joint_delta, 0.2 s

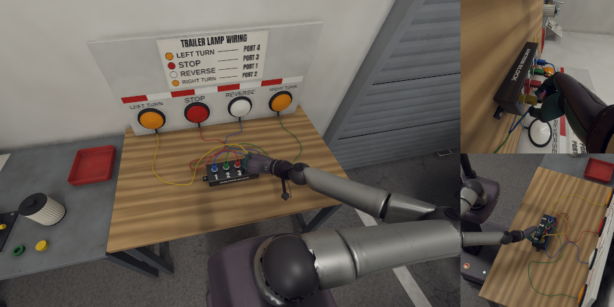R joints 92 86 66 125 -22 7 -144, 484 -49 74, 82 2 -57, 5 99 10, 16, tips 15 25 125, 15 70 126, 6 43 71, -10 40 64, -21 39 58. Torso joints 680. Base. Camera 15 136 759, 60 -13 -79, -21 -98 0

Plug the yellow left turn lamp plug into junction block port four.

R537448522544519513526499t500500500i500499500m500500502r500500502l500500501 B500500500
